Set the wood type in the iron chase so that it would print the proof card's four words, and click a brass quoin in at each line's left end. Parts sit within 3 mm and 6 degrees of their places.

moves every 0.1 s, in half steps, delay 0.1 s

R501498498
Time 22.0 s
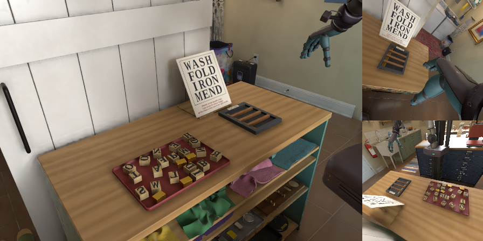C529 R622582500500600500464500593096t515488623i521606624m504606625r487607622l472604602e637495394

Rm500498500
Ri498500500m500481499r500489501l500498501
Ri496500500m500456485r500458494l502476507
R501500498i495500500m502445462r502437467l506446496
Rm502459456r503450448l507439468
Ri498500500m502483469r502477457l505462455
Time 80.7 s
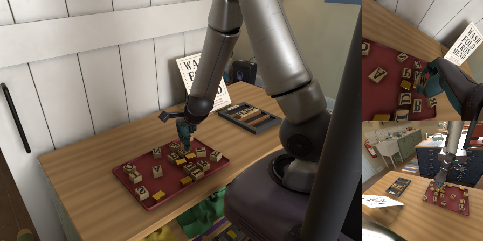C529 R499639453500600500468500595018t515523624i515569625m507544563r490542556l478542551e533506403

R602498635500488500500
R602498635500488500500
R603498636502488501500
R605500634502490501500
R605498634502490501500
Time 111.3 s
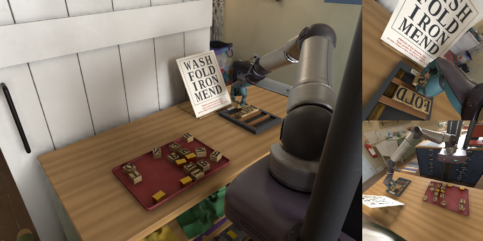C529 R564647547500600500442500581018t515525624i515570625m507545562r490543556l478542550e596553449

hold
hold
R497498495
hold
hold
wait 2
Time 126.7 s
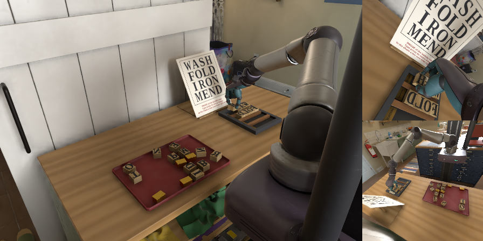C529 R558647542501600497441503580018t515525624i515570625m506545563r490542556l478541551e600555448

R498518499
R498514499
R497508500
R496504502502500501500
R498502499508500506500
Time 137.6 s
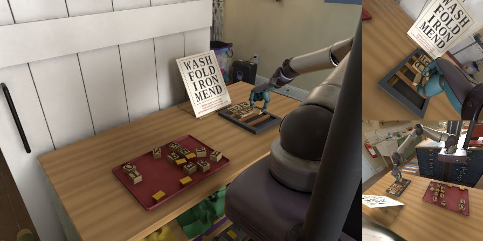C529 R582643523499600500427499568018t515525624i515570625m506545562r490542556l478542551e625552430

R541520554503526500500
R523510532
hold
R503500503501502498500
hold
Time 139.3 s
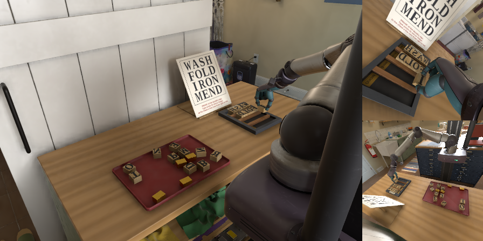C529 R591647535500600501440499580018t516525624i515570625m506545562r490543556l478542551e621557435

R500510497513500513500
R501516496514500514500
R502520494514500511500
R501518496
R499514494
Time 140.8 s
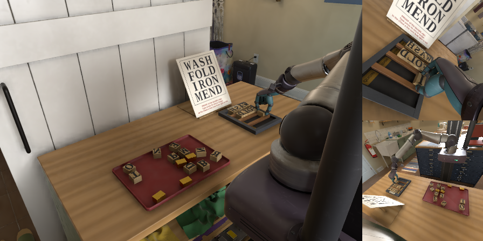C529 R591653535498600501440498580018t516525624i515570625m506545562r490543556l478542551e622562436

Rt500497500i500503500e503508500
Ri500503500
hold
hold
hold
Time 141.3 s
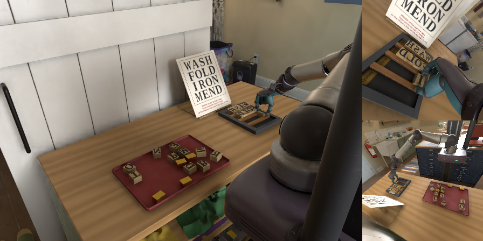C529 R592653536498600501440498580022t516522624i515573625m506545562r490543556l478542551e622563436

R500490497t500499500i500502500
R500478497
R500462497
R497452495500502500500
R483454476499510502500t500499500i500499500m500499504r500499504l500499501
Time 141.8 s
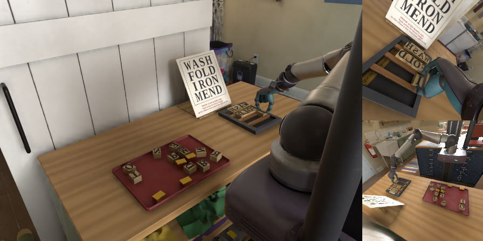C529 R592650536498600501440498580023t516521624i515575625m506545562r490543556l478542551e623561436

R464462453497522503500m500498507l501498505
R436466420496536505500t499499500m500499508r500498507l500499504
R417468393495548506500t499497500i500502500m500500506l500499503
R405474376495554509500m500500505r500501503l500500502
R401484368494558511500r500500502
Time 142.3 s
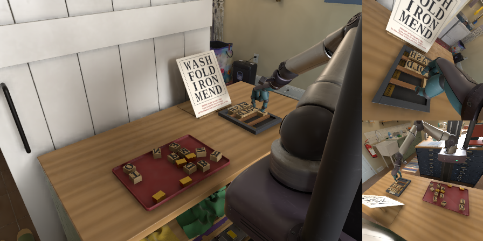C529 R581642523495600500458498591025t515519624i515575625m506544571r490541563l478540556e618543431

R401494365496560512500m500500502r500500502l500500502
R401500365496562512500r500499503
R403502366498562512500r500499501l500500502
R403502366500562510500r500499501
R403504366500562510500l501500501
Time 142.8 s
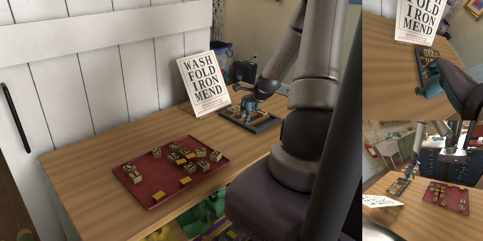C529 R559642496486599501499499600027t515518624i515576625m506543574r490540566l478540559e586516427

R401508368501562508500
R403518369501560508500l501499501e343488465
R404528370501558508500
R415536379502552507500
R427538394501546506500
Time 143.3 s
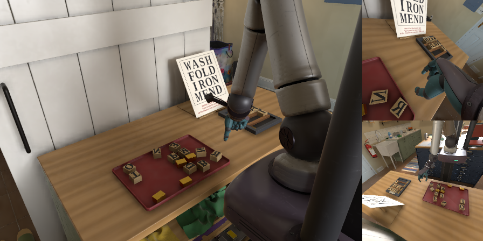C529 R539645471481598509541499591027t515518624i515576625m506543574r490540566l479539560e552509420

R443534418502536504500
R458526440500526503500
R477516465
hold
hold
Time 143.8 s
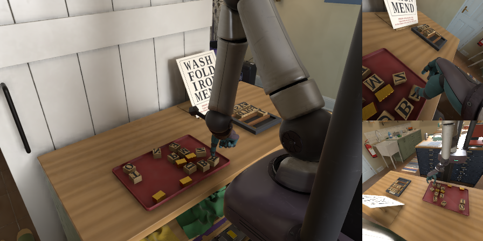C529 R529650457481597515560500580027t515518624i515576625m506543574r490540566l479539560e536514419

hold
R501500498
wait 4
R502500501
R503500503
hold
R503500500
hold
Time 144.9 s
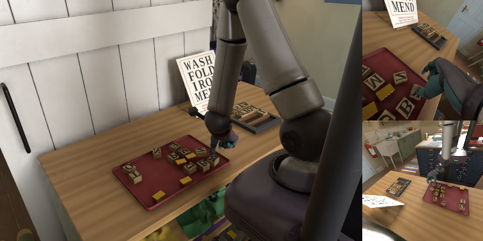C529 R528651457481597514560500580027t515518624i515576625m506543574r490540566l479539560e535514419

hold
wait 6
R493492487492498488500t500503500i500497500l500500499
R482488475483496476500t501508499i501493499m500500498r500501498l500501498
R474492466478496470500t500503500i500498500m500500501r500501500l500501500
R474502466478496470500t500498500i500501500m500500501l500500501
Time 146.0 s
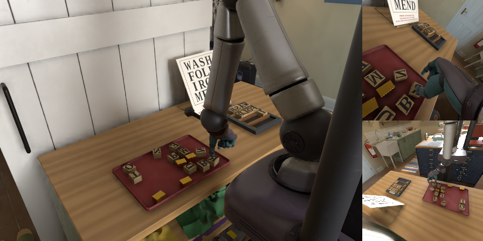C529 R527650455488599509559499581020t515522624i515572625m506543573r490540565l479539559e534513417

R483508473484498479500r500500501
hold
R499502494495498496500
hold
hold
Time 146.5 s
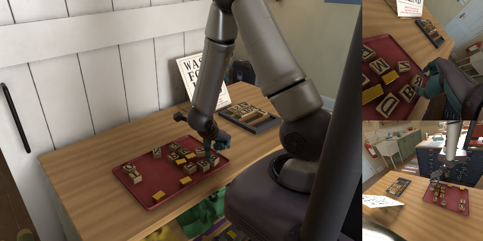C529 R525651450500600500557500582025t515519624i515574625m506543574r490540566l479539560e530514415

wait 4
R503502500500502500500
R503506503
R503510503
R503514503
R503516500
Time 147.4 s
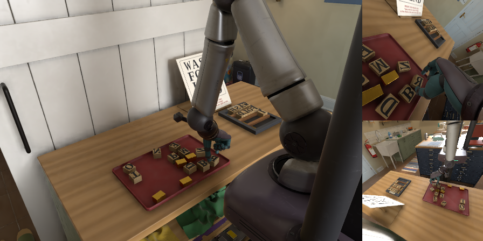C529 R525651451500600500558500582025t515519624i515574625m506543574r490540566l479539560e530514416

R501518498t500505500i500496500
R501514498
R500510497
R501506498t500499500i500501500
Rt500504499i500496499m500500499r500500499l500500499
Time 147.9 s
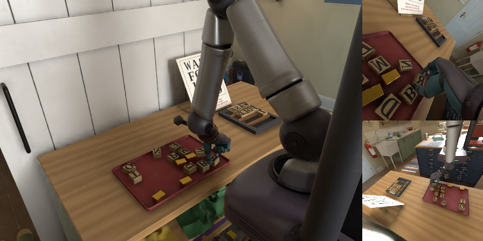C529 R525654451500600500558500581020t515522624i515571625m506543574r490540566l479539560e527517418

Rt501510498i501490498m500500497r500500497l500500497
R501498498t501514497i501486497l501500497
R501488498m500500497r500500497
R501476498t501513497m500500497r500500497l501501497
R503456500m500500497
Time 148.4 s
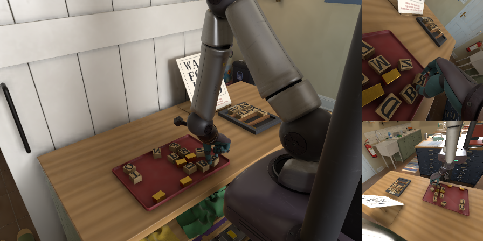C529 R525655451500600500558500581018t515524624i515570625m506543571r491540563l479539557e527517418

R503444500m500500497r500500497l500500498
R503452500m500500497r499500497l500500498
hold
Rm500500497r500501497l500501498
hold
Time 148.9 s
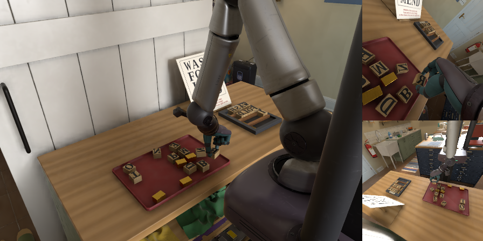C529 R525646451500600500558500582018t515524624i515570625m507544566r490540559l479540553e533511412

hold
Rt500513497m500501498r499501499l500501499
R512494510500494500500
R526486531500486500500
R549476563500472500500r500502499
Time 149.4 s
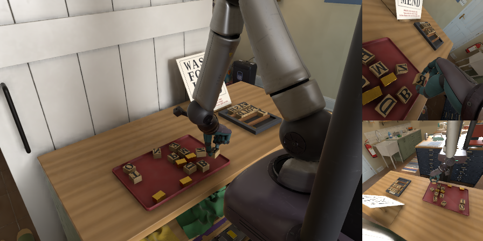C529 R525646451500600500557500582018t515524624i514570625m507544563r490542557l478541551e534510412

R569468592500460500500
R585466614500450500500
R596470622500444500500
R600480628500440500500e599500540
R603490627500440500500e624512557
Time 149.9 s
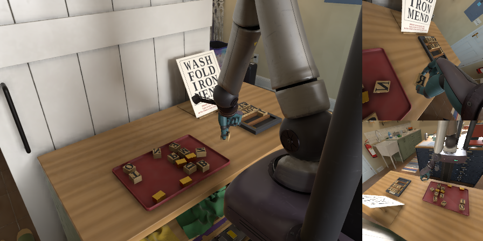C529 R538641469500600500533500594018t514524624i514570625m507545563r490543556l478542551e545507413

R603496627500440500500e652524564
R604498629500440500500e674538559
R604498629501440498500
R604500632503440500500
R602506632503440500500
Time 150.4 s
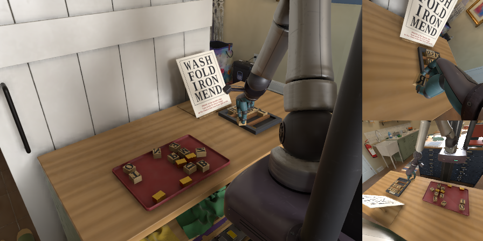C529 R558640495501600499491501600018t514524624i514570625m507545563r490543556l478542551e573512425

R602514632503440503500
R598522624503444503500
R591526610503452503500
R573526588503460503500
R552522566502470501500
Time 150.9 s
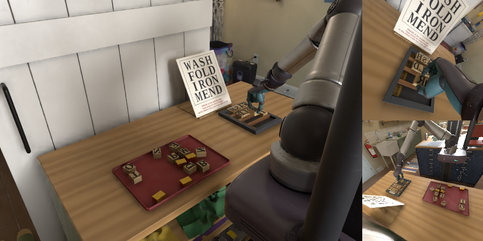C529 R579644523501600500450501586018t514524624i514570625m507545563r490543556l478542551e605533433

R533516542502480501500
hold
hold
R503498500503500500500
R500498497
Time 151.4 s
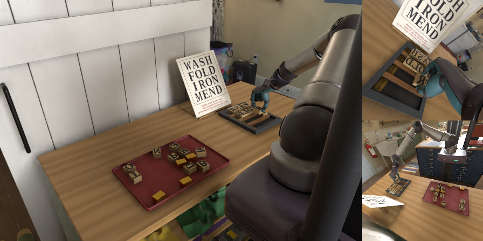C529 R585647531501600500440500580018t514524624i514570625m507545563r490543556l478542551e612546437

hold
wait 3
R497498497
R497496497
hold
hold
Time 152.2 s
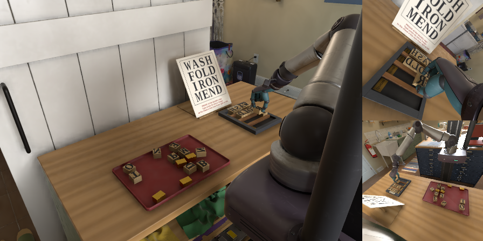C529 R585647531501600501440500580018t514524624i514570625m507545563r490543556l478542551e612546437

hold
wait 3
R499506494506500508500
R499512494513500516500
R501520493515500517500
R502520494513500513500
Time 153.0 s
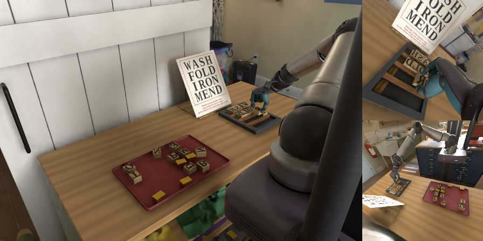C529 R584648531496600505440494580018t514524624i514570625m507545563r490543556l478542551e615548436

R499518494
R501514496
R502508494
R504504493
R501502496494500495500
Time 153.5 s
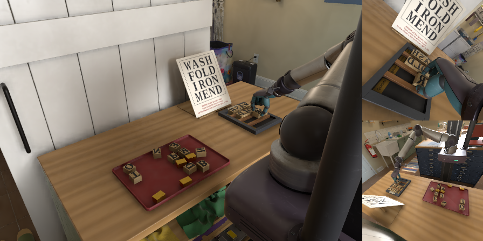C529 R584651530492599509441488580018t514524624i514570625m507545563r490543556l478542551e621554434

R497504500488500490500
R496506505486500489500
R498508506489500491500
R503504505494500495500
R506502505t500509498i502490498
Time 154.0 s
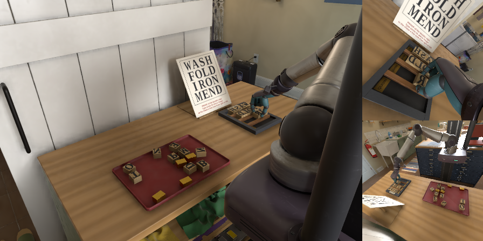C529 R584653530497600502440496580018t514524624i514570625m507545563r490543556l478542551e616551437

Rt500503500i501497500
Rt500499500i500501500
R501500498t500498500i499502500
hold
hold
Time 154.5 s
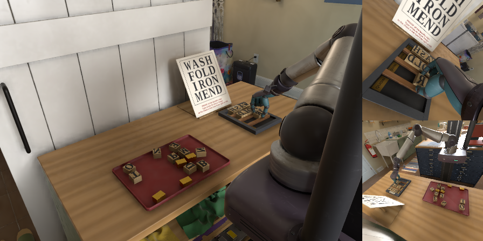C529 R585653531498600501440498580021t515522624i515572625m507545563r490543556l478542551e615552438

hold
hold
R500490497
R500478497
R498462499
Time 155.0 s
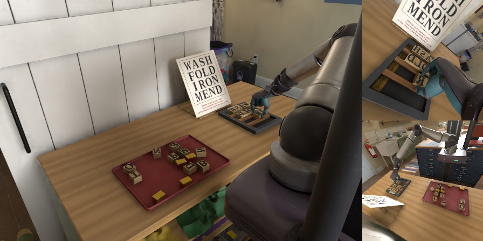C529 R585653531498600501440498580021t515522624i514572625m507545563r490543556l478542551e615552438

R495452496t500499500m500499503r500498502l500499501
R475454483i501501500m500499507r500499504l501497503
R449460464500498500500t500498500m500499508r500498507l501498505
R413464439498496499500m500500506l500499503
R384466421498494499500i500501500m500500504r500500504l500500502
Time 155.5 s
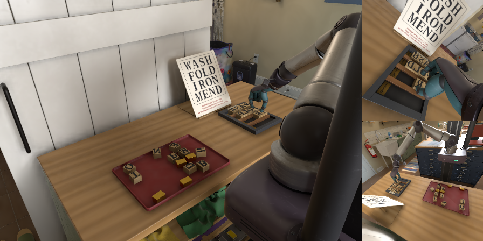C529 R582645529498600501440498580022t515521624i515573625m507543569r490542560l479539554e613545436

R366470408500492500500m500500503r500500502l500500502
R359480403500492500500r500500502
R358490402500492500500
R356496401498492499500r500500501l501500502
R356500401498492499500t500499501r500499501
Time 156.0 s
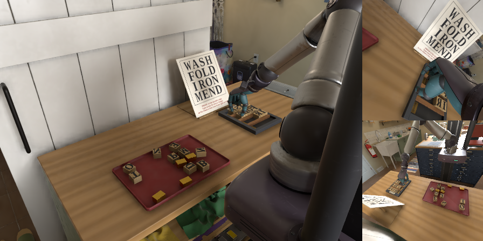C529 R553640510498600501436498577024t514520624i515574625m507543574r490541565l478539558e604530432

R356502401500492500500
R356504401500492500500l500500501
R356504401500492500500t501500500
R356502401500492500500
R356502401500492500500
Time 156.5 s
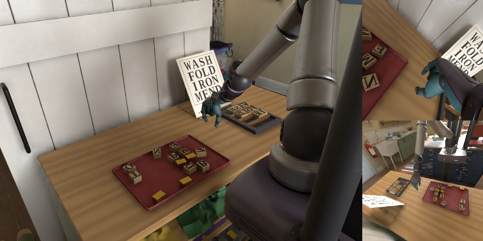C529 R524641491499600501432499573024t515519625i515574625m507543574r490540566l479539560e585521433

R358502402500492500500
R358502402498492499500
R358502402498492499500e362482473
R358504402500492500500
R358504402500492500500
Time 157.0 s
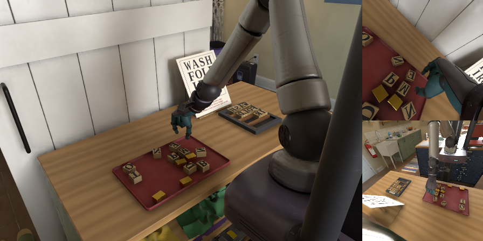C529 R494642471499600500428500569024t515519625i515574625m507543574r490540566l479539560e559516430

R358506405501492498500
R358514405501492498500
R361524405
R373530412500494500500
R391532424500494500500
